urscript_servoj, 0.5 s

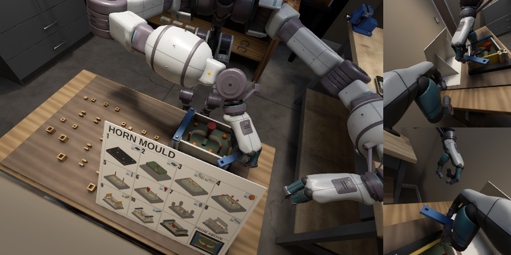R joints 136 22 -96 96 65 -56 52, 826 139 928, 11 5 -99, 84 53 12, 8, tips 24 37 133, 26 76 135, 9 56 79. L joints 121 40 -66 54 114 -83 -61, 930 301 957, 3 -13 -99, -26 96 -13, 8, tips 24 -38 133, 26 -79 135, 9 -54 93. Torso joints 278. Base. Camera 1135 -41 1494, -57 1 -82, -16 98 13
servoj([2.3702, 0.3905, -1.6810, 1.6691, 1.1351, -0.9774, 0.9038]) # right
rq_move(237) # right
set_thumb([0.024, 0.037, 0.133]) # right
set_index([0.026, 0.076, 0.135]) # right
set_middle([0.009, 0.056, 0.079]) # right
servoj([2.1114, 0.7024, -1.1568, 0.9444, 1.9950, -1.4459, -1.0696]) # left
rq_move(237) # left
set_thumb([0.024, -0.038, 0.133]) # left
set_index([0.026, -0.079, 0.135]) # left
set_middle([0.009, -0.054, 0.093]) # left
set_torso([0.278])
set_base([0.000, 0.000, 0.0000])

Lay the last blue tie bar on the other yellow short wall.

servoj([2.3310, 0.4627, -1.6310, 1.6805, 1.4230, -0.8373, 0.3780]) # right
rq_move(255) # right
set_thumb([0.025, 0.050, 0.128]) # right
set_index([0.029, 0.063, 0.129]) # right
servoj([2.1132, 0.7030, -1.1567, 0.9455, 1.9948, -1.4468, -1.0679]) # left
set_thumb([0.024, -0.037, 0.133]) # left
set_torso([0.277])
set_base([0.000, 0.000, 0.0004])
